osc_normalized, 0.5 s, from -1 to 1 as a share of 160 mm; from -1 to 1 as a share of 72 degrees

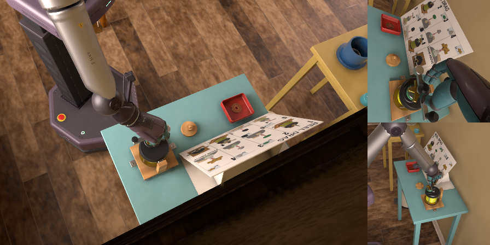R 528 -173 1004, 1 -1 -100, 93 38 1, 28, tips 15 25 124, 24 68 125, 7 69 125, -10 40 66, -21 39 59. Base. Camera 686 -430 1891, -10 36 -93, 83 55 12

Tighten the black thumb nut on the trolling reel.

[-0.003, -0.015, -0.007, -0.001, 0.003, 0.807, 0.42, 0.000, 0.000, 0.000, 0.000, 0.000, 0.000, 0.000, 0.000, 0.000, 0.000, 0.000, 0.000, 0.000, 0.000, 0.000, 0.000, 0.000, 0.000]
